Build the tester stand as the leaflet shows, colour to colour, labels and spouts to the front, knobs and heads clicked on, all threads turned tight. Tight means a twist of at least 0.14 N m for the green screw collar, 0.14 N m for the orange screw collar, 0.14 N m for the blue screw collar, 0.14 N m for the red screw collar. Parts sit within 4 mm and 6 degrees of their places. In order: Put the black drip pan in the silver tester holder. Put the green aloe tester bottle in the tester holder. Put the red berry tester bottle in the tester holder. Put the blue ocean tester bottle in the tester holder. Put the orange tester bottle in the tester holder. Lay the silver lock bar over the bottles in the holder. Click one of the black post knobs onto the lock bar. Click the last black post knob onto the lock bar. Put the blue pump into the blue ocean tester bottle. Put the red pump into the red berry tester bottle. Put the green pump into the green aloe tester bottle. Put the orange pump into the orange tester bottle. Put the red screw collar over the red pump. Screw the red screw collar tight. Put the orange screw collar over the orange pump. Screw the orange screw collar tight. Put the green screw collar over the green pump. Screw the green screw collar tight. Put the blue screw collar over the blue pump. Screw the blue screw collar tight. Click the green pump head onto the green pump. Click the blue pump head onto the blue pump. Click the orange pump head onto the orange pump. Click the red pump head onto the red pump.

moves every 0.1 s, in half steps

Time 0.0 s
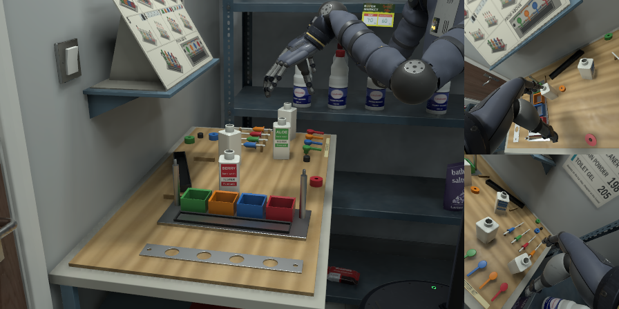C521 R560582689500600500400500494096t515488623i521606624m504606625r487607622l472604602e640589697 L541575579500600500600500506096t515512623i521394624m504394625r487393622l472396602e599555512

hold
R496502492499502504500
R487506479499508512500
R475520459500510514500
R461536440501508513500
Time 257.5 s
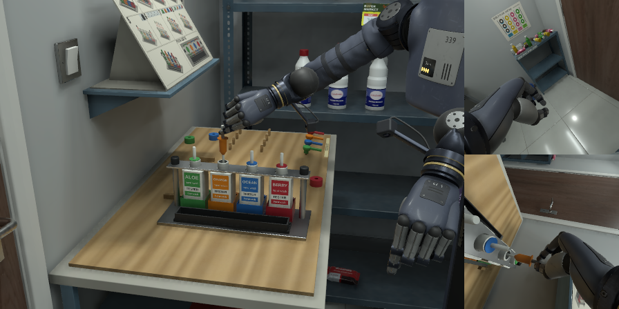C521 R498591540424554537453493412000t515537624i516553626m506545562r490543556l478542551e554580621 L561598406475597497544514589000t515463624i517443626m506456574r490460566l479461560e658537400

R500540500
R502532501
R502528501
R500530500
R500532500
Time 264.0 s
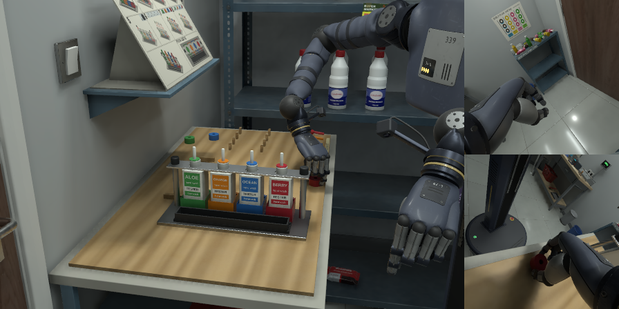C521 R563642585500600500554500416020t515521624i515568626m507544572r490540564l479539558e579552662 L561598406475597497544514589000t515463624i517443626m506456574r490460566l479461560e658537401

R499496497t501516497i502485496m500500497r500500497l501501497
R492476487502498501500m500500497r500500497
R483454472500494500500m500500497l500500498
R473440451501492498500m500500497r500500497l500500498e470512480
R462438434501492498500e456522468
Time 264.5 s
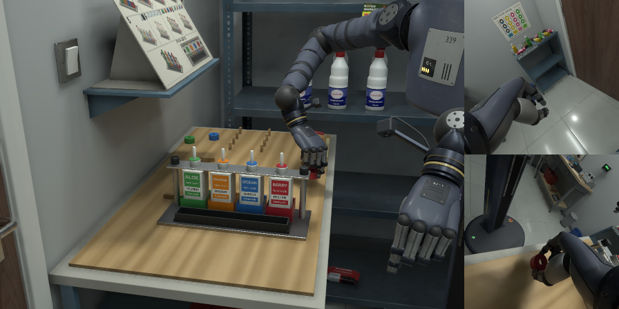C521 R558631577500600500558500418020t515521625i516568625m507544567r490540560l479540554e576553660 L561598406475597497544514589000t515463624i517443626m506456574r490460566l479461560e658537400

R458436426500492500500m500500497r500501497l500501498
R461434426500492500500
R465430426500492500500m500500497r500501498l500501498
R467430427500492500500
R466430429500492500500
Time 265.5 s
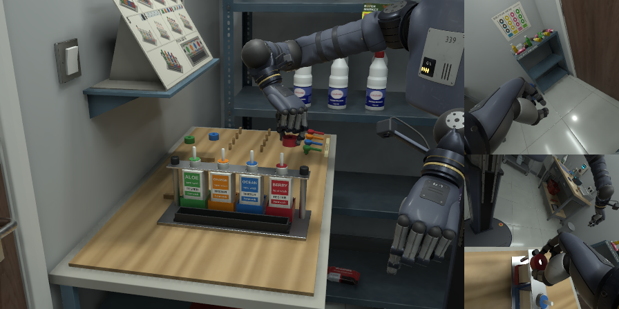C521 R537593538500600501570500428020t515521625i515568625m507545563r490542556l478542551e546559627 L561598406475597497544514589000t515463624i517443626m506456574r490460566l479461560e658537400

R464458457499492502500
R475480469499492502500
R487494487
R497498498
hold
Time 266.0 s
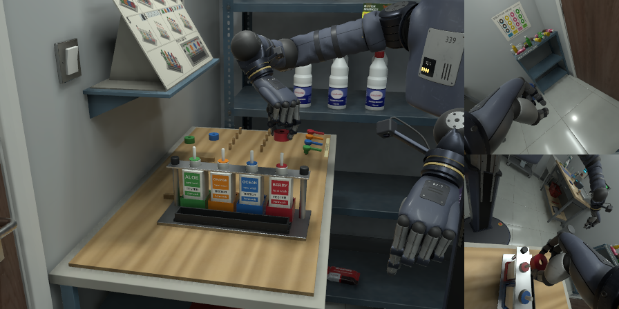C521 R532589533500600500573500431020t515521625i515568625m507545563r489542556l478542551e541557617 L561598406475597497544514589000t515463624i517443626m506456574r490460566l479461560e658537400

hold
hold
R501504498
R503508499498500499500
R502518501
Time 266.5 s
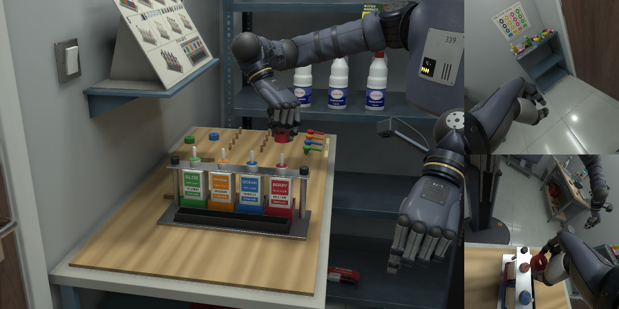C521 R532590532500600500573500431020t515521625i515568625m507545563r490542556l478542551e541558618 L561598406475597497544514589000t515463624i517443626m506456574r490460566l479461560e658537400

R499526502
R500532500
R501534498
R500528500
R500520500
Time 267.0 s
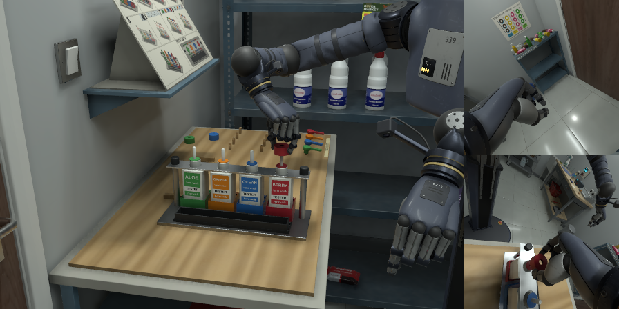C521 R532598532500600500573500431020t515521625i515568625m507545563r489542556l478542551e542561618 L561598406475597497544514589000t515463624i517443626m506456574r490460566l479461560e658537400

R502520501
R502520501
R500518500
R500516500
R501520498
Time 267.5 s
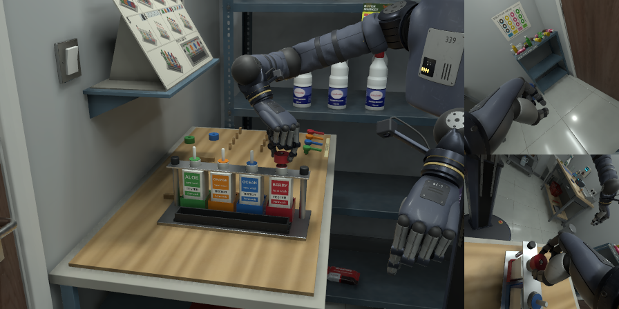C521 R532603532500600499573500431020t515521625i515568625m507545563r489542556l478542551e543563618 L561598406475597497544514589000t515463624i517443626m506456574r490460566l479461560e658537400

R501522498
R500520500
R500518500
R502512501t502516496r500501499
R502506501
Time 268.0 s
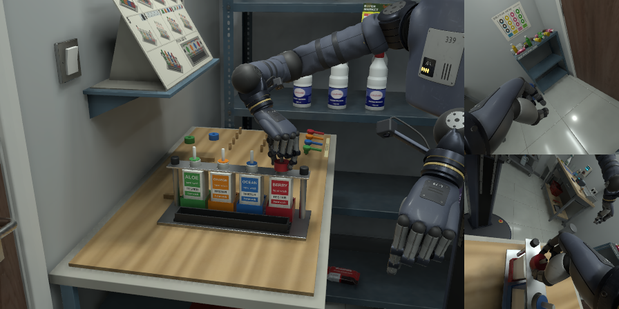C521 R533608532500600499573499431020t515522624i515568625m507545563r490543556l478542551e544566618 L561598406475597497544514589000t515463624i517443626m506456574r490460566l479461560e658537400

R499502502
hold
hold
R500502500
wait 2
R500502500500516500500e503494517
R500502500500534500500
R500502500500548500500
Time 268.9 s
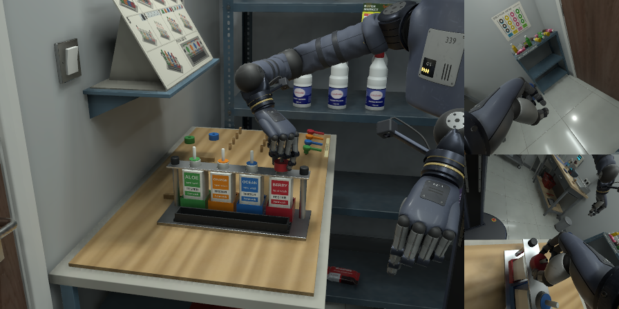C521 R532608532500600500560500420020t515522624i515568625m507545563r490543556l478542551e545565621 L561598406475597497544514589000t515463624i517443626m506456574r490460566l479461560e658537400

R500502500500558500500
R497502501499562502500
R497502501499564502500
R497502501500564500500
R500502500500564500500
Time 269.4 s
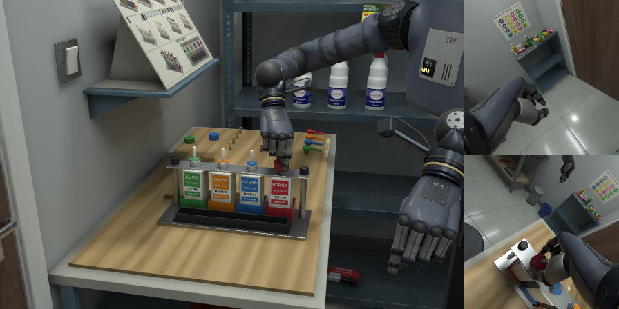C521 R532608532499600500506500400020t515522624i516568625m507545563r490543556l478542551e550565631 L561598406475597497544514589000t515463624i517443626m506456574r490460566l479461560e658537401

R497502501500564500500
R497502501500564500500
R497502501499564502500
R499502502499562502500
R499502502500562500500
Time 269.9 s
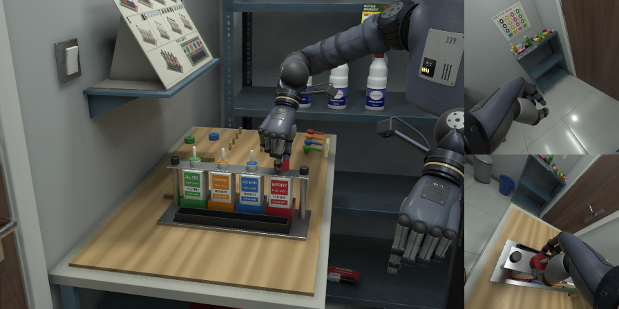C521 R532608532499600500449499414020t516522624i516568625m507545563r490543556l478542551e554568633 L561598406475597497544514589000t515463624i517443626m506456574r490460566l479461560e658537401

R497502501500564500500
R497502501502564501500
R499502502503564499500
R499502502501562498500
R499502502502560501500e492528447
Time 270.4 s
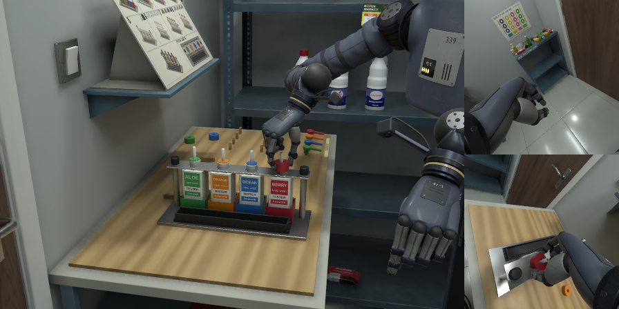C521 R531608532499600500409499458020t516522624i516568625m507545563r490543556l478542551e554577624 L561598406475597497544514589000t515463624i517443626m506456574r490460566l479461560e658537401

R499502502502552501500
R499502502502540501500
R499502502503522499500
R499502502501508498500
R499502502
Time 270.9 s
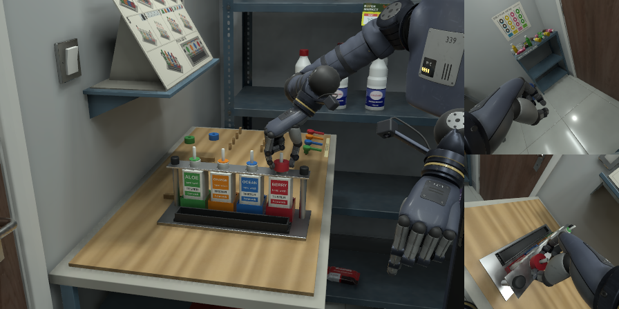C521 R531608532499600501402500482020t516522624i516568625m507545563r490543556l478542551e553581615 L561598406475597497544514589000t515463624i517443626m506456574r490460566l479461560e658537400

hold
Rt501513498i502488497m500500501
Rt500500499i500500499m500500502r500499501l500500501
Rt500495500i500505500m500500503r500499502l500499502
Rt495496500i504504500r500499503
Rt489499500i511501500m500500502l501499502
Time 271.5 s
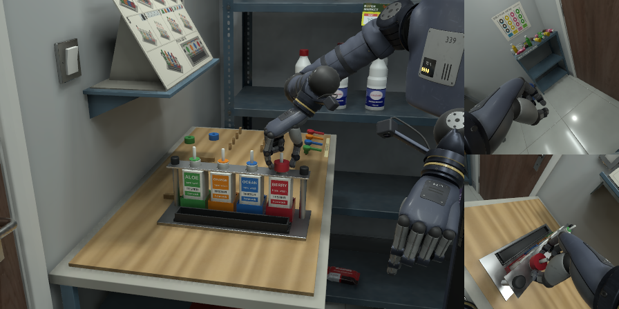C521 R531608532500600501402500482025t515518624i517571625m507545566r490542558l478541552e553582615 L561598406475597497544514589000t515463624i517443626m506456574r490460566l479461560e658537400

Rt483505500i516496500m500500502r500500502l501500502
Rt484508500i515493500
Rt492509500i507491500m500500502r500500501
Rt502512500i498488499r500500501l500500501
Rt509515499i492485497
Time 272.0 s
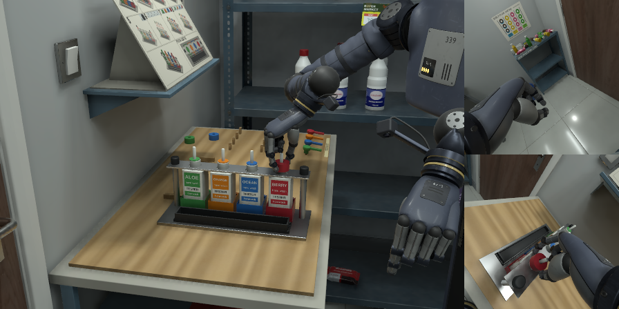C521 R531608532500600501402500482012t498527624i533563625m507545568r490542560l478541554e553582615 L561598406475597497544514589000t515463624i517443626m506456574r490460566l479461560e658537400

Rt512511500r500500501
Rt512510499i493489496m500500501
Rt512509499i492489496
Rt513510498
Rt514511498i491490496l501500501
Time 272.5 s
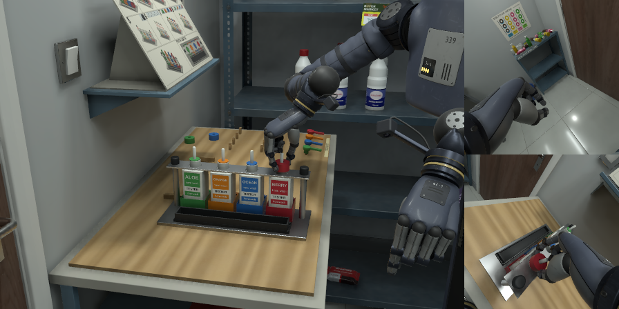C521 R531608532500600501402500482014t502525625i529563626m507545569r490542561l478541555e553582615 L561598406475597497544514589000t515463624i517443626m506456574r490460566l479461560e658537400

Rt514512497i491489495r500500501
Rt515513496i491489495
Rt514515496i493487495
Ri495486496
Rt505501500i496500500
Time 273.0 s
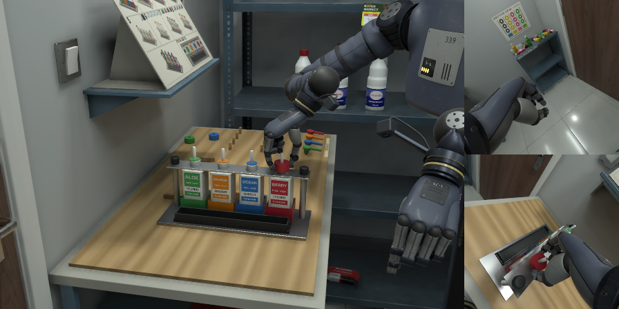C521 R531609533500600501402500482020t516521625i516568625m507545569r490542562l479541556e553582615 L561598406475597497544514589000t515463624i517443626m506456574r490460566l479461560e658537400

Rt502499499i498502500
Rt501496500i499504500
Rt499497500i502503500
Rt491499500i508501500
Rt484503500i515497500
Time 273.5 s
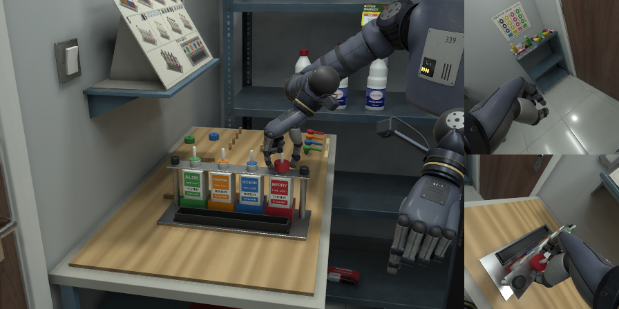C521 R531608532499600501402500482026t515517624i517572626m507545569r490542562l479541556e553582615 L561598406475597497544514589000t515463624i517443626m506456574r490460566l479461560e658537401

Rt481508500i517493500
Rt487509500i512492500
Rt498511500i503490499
Rt507514499i495487497
Rt511515498i492486496
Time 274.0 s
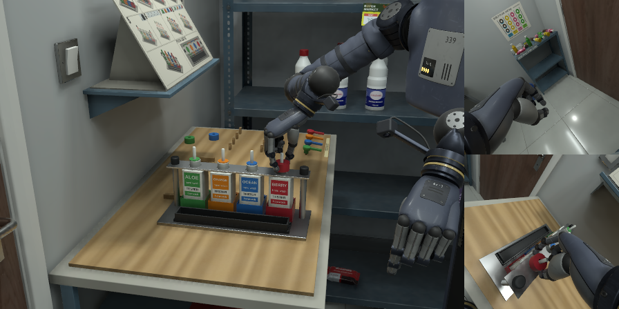C521 R531608532500600501402500482011t499527625i533562625m507545569r490542562l479541556e553582615 L561598406475597497544514589000t515463624i517443626m506456574r490460566l479461560e658537400

Rt512510500i493489497
Rt512509499i493489496
Rt513509499i492489496
Rt513510498i491489496
Rt513511497i490489495
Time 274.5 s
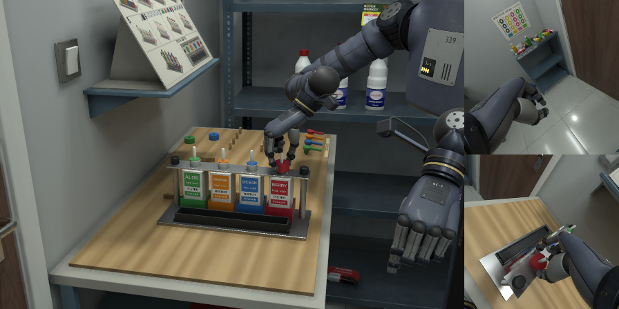C521 R531608532499600501402500482015t504525625i528564626m507545569r490542562l479541556e553582615 L561598406475597497544514589000t515463624i517443626m506456574r490460566l479461560e658537400

Rt514512496i491488495
Rt513514496i492488495
Rt512515496i494487496
hold
Rt503500499i497502500
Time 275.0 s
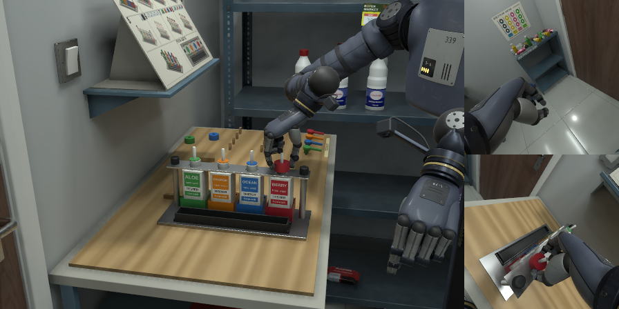C521 R531609532500600501402500482020t517521625i515567625m507545569r490542562l479541556e553582615 L561598406475597497544514589000t515463624i517443626m506456574r490460566l479461560e658537400

Rt501497499i499505500
Rt500497500
Rt494498500i505503500
Rt487501500i513499500
Rt481506500i518494500
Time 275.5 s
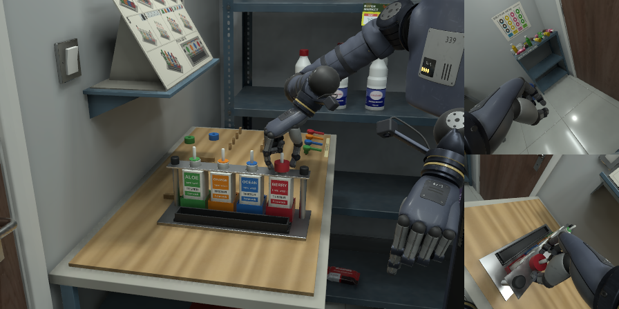C521 R531608532499600501402500482026t512517624i520572625m507545569r490542562l479541556e553582615 L561598406475597497544514589000t515463624i517443626m506456574r490460566l479461560e658537401

Rt484508500i516492500
Rt493510500i507491499
Rt503513500i497488498
Rt510515499i492485497
Rt512511499i492489497
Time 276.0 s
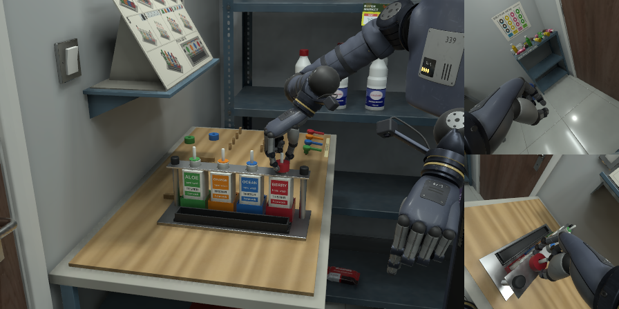C521 R531608532500600501402500482010t499528624i532561625m507545569r490542562l479541556e553582615 L561598406475597497544514589000t515463624i517443626m506456574r490460566l479461560e658537400

hold
Rt512509499i492490496
Rt513510498i492490496
Rt513511498i491490496
Rt514512497i491489496
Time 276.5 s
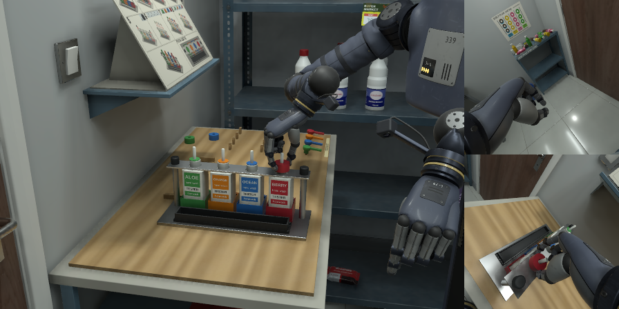C521 R531608532499600501402500482016t505524625i526565626m507545569r490542562l479541556e553582615 L561598406475597497544514589000t515463624i517443626m506456574r490460566l479461560e658537400

Rt513513497i492488496
Rt513515496i494487496
Ri496486496
Rt504501499i496501500
Rt502498499i498504500
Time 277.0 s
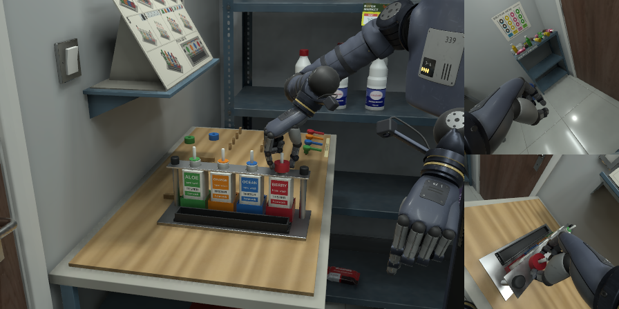C521 R531608533499600501402500482021t517520625i515567626m507545569r490542562l479541556e553582615 L561598406475597497544514589000t515463624i517443626m506456574r490460566l479461560e658537400

Rt501496500i499505500
R500500500t497497500i502504500
Rt490500500i510501500
Rt483504500i517496500
Rt482508500i518493500
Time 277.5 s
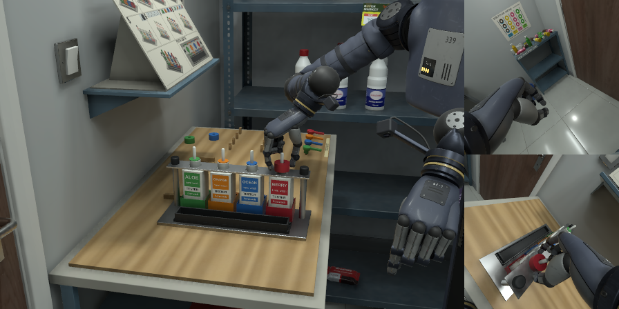C521 R531608532500600501402500482025t508518624i524571626m507545569r490542562l479541556e553582615 L561598406475597497544514589000t515463624i517443626m506456574r490460566l479461560e658537400

Rt489509500i510491499
Rt499512499i500489498
Rt508515499i493486497
Rt511515498i492486496
Rt512510500i493489497
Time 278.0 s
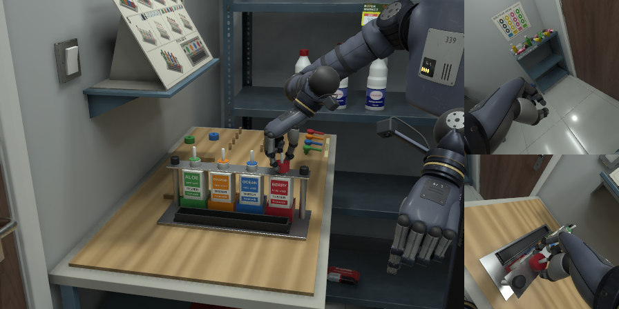C521 R531608532500600501402500482010t499528624i532562625m507545569r490542562l479541556e553582615 L561598406475597497544514589000t515463624i517443626m506456574r490460566l479461560e658537401

Rt512509499i492489496
Rt513509499i491490496
Rt514510498i491490496
Rt514512497i491489496
Rt514513497i492488496
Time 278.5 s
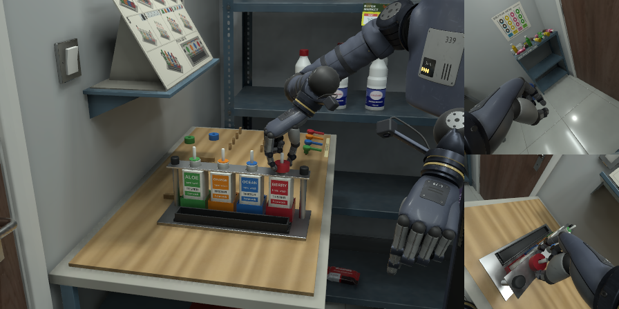C521 R531608532499600501402500482018t507523625i525565626m507545569r490542562l479541556e553582615 L561598406475597497544514589000t515463624i517443626m506456574r490460566l479461560e658537400

Rt513515496i493487496
Rt511516496i495487496
hold
Rt503499499i498503500
Rt501496499i499505500
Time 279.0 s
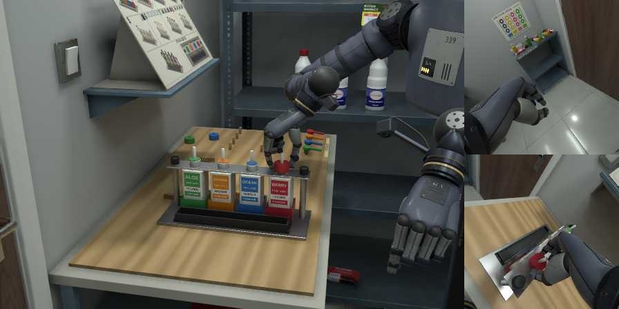C521 R531609533499600501402500482021t518521625i515568626m507545569r490542562l479541556e553582615 L561598406475597497544514589000t515463624i517443626m506456574r490460566l479461560e658537400

Rt498496500i500505500
Rt492498500i506503500
R500500500t485502500i514498500
Rt481507500i518494500
Rt486509500i514492500
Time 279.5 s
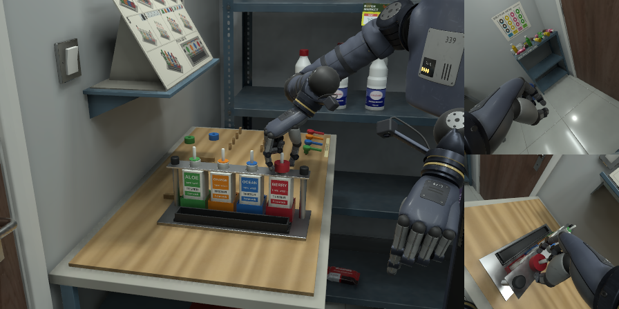C521 R531609532500600501402500482023t504519624i527570626m507545569r490542562l479541556e553582615 L561598406475597497544514589000t515463624i517443626m506456574r490460566l479461560e658537401

Rt495511500i505490499
Rt505514499i496487497
Rt510515499i492485496
Rt512510500i492489497
Rt512509500
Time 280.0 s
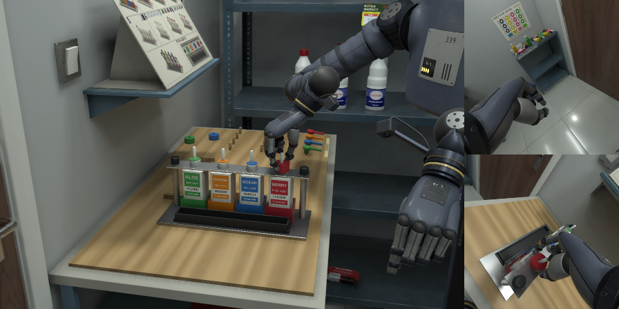C521 R531609532500600501402500482011t499528624i532562625m507545569r490542562l479541556e553582615 L561598406475597497544514589000t515463624i517443626m506456574r490460566l479461560e658537401

Rt513509499i492489496
Rt514511498i492489496
Rt514512497i491489496
Rt514513496i491489495
Rt513514496i492488495
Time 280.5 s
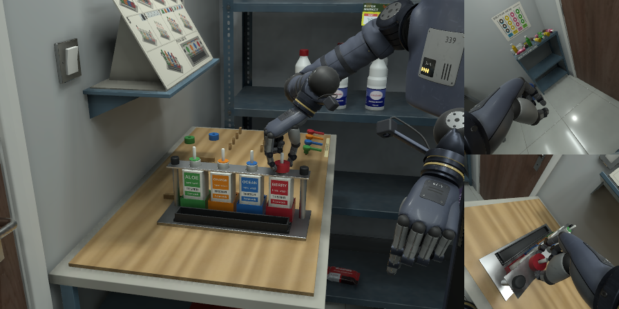C521 R531609532499600501402500482019t508522625i523566626m507545569r490542562l479541556e553582615 L561598406475597497544514589000t515463624i517443626m506456574r490460566l479461560e658537400

Rt512516496i494487496
Ri496486496
Rt504500499i497501500
Rt501497499i498504500
Rt500496500i499505500
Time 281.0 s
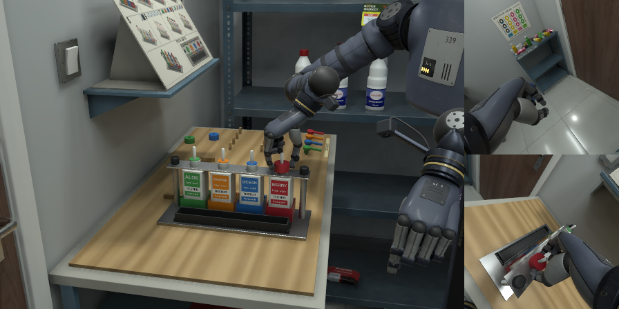C521 R531609532499600501402500482023t518519624i515569626m507545569r490542562l479541556e553582615 L561598406475597497544514589000t515463624i517443626m506456574r490460566l479461560e658537400

Rt495498500i503503500
Rt488500500i511500500
Rt482505500i518495500
Rt483508500i517492500
Rt491510500i509491499
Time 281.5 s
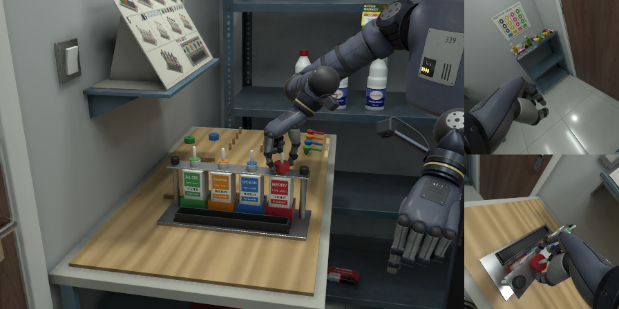C521 R531609532500600501402500482021t501521624i531568626m507545569r490542562l479541556e553582615 L561598406475597497544514589000t515463624i517443626m506456574r490460566l479461560e658537401

Rt502512499i499489498
Rt509515499i492486497
Rt512511500i492488497
Rt512510500
Rt512510499i493489496
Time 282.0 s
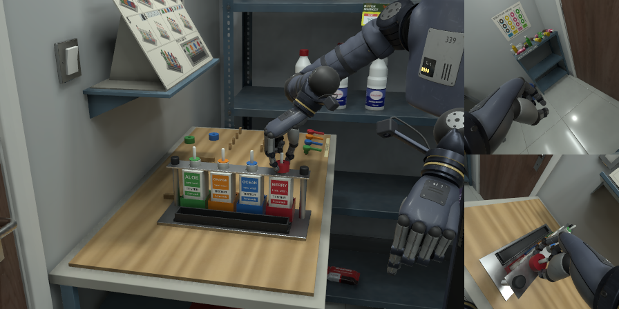C521 R531608532499600501402500482012t500526625i531562626m507545569r490542562l479541556e553582615 L561598406475597497544514589000t515463624i517443626m506456574r490460566l479461560e658537400

Rt513510498i492490496
Rt514511498i491490496
Rt515512497i491489496
Rt514513497i491488496
Rt514515496i493487496
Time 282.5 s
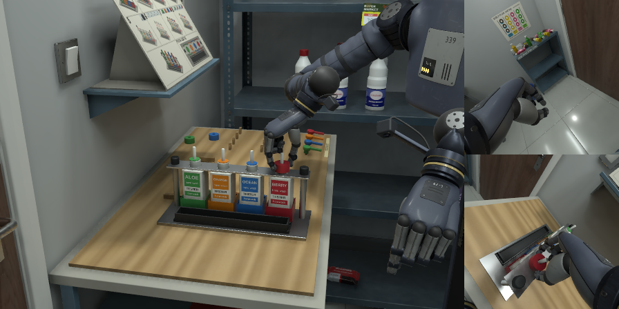C521 R531609532499600501402500482020t509521625i522567626m507545569r490542562l479541556e553582615 L561598406475597497544514589000t515463624i517443626m506456574r490460566l479461560e658537400

Ri495486496
Rt505501499i496501499
Rt503499500i498503500
Rt501497500i499505500
R500500500t499498500i502503500
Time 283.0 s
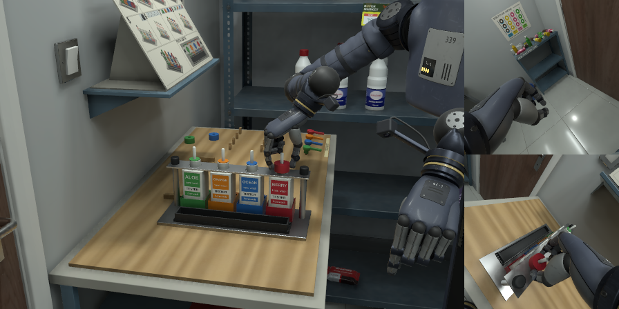C521 R531609532499600501402500482024t517519625i514570626m507545569r490542562l479541556e553582615 L561598406475597497544514589000t515463624i517443626m506456574r490460566l479461560e658537400

Rt491499500i508501500
Rt484503500i515497500
Rt481507500i517493500
Rt487509499i512492499
Rt498511500i503490499
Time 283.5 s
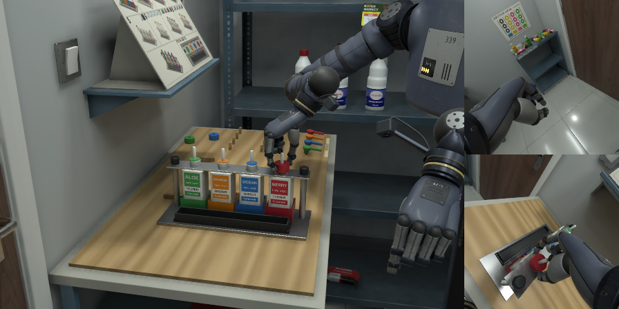C521 R531609532500600501402500482018t498523625i533566626m507545569r490542562l479541556e553582615 L561598406475597497544514589000t515463624i517443626m506456574r490460566l479461560e658537401

Rt507514499i495487497
Rt511515499i492486497
Rt512510499i493489497
Rt512509499i492489496
Rt513509499i492489496
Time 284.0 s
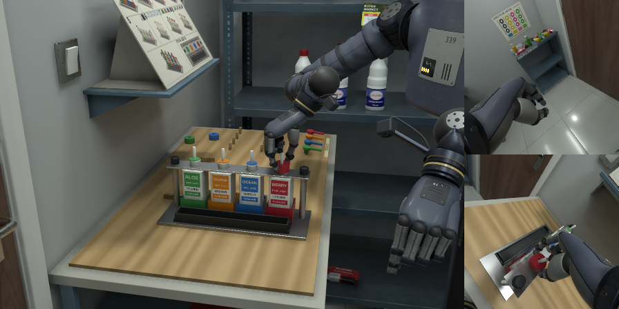C521 R531609532499600501402500482012t501527625i531563626m507545569r490542562l479541556e553582615 L561598406475597497544514589000t515463624i517443626m506456574r490460566l479461560e658537400

Rt513510498i491489496
Rt513511497i491489495
Rt514512497i491489496
Rt514514496i493488495
Rt512516496i494487496
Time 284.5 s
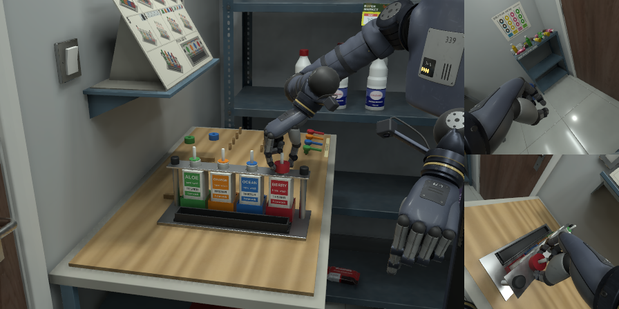C521 R531609532499600501402500482020t511521625i520567626m507545569r490542562l479541556e553582615 L561598406475597497544514589000t515463624i517443626m506456574r490460566l479461560e658537400

Rt510517496
Rt503500499i497502500
Rt501497499i499504500
Rt500496499i500505500
Rt494498500i505503500
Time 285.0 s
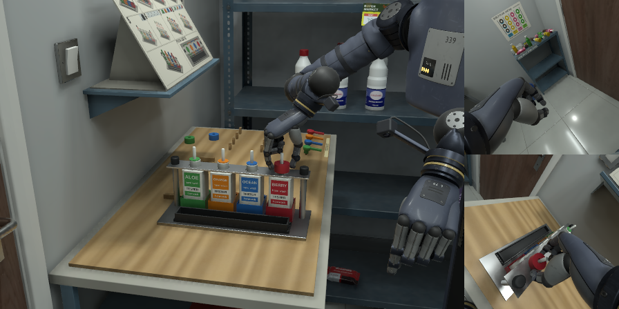C521 R531609532499600501402500482025t517518624i514571625m507545569r490542562l479541556e553582615 L561598406475597497544514589000t515463624i517443626m506456574r490460566l479461560e658537400

Rt487501500i513499500
Rt481506500i518494500
Rt483508500i515492500
Rt493510500i507491499
Rt503513500i497488498
